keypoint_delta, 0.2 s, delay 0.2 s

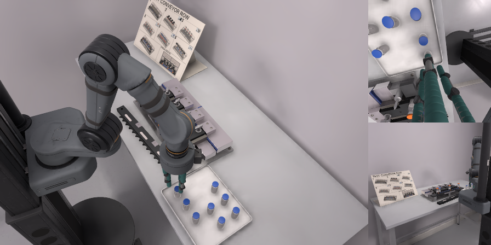R -12 842 465, -1 100 1, -48 0 -88, 36. Base. Camera 1746, 1 75 66, 100 -1 0

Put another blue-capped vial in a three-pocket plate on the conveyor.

R501504498501500497501500497 B500500500
